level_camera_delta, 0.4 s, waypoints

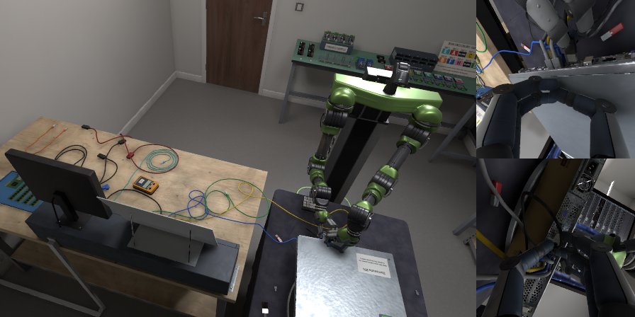R 564 1198 684, 24 7 -97, 50 -86 6, 3, tips 0 -11 143, 12 15 146, -12 4 142. L 524 1169 630, -52 85 7, 68 47 -56, 0, tips 0 1 126, 12 -5 128, -12 -3 130. Base. Camera 2107, 6 70 71, 100 -8 0

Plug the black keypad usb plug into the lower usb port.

R502496496519506490497t500512495i500500500m500482489 L501508501500500500500t500495497i500509498m500507496 B500500500
